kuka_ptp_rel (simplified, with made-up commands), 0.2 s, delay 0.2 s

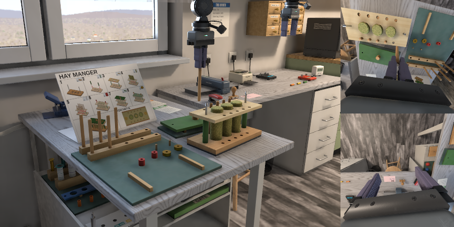R joints 64 73 -85 142 -84 -20 158, 254 -299 1152, 0 0 -100, 0 100 0, 94. L joints 66 82 -104 125 -60 -23 121, 270 383 1067, 0 0 -100, 11 99 0, 11. Torso joints 686. Base. Camera -493 1309 1253, 67 -68 -30, -71 -71 0

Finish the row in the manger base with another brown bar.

L: PTP_REL {A1 -1.33, A2 -1.06, A3 -0.58, A4 -1.11, A5 1.87, A6 -0.85, A7 -0.62}
L: GRIP(0.0)
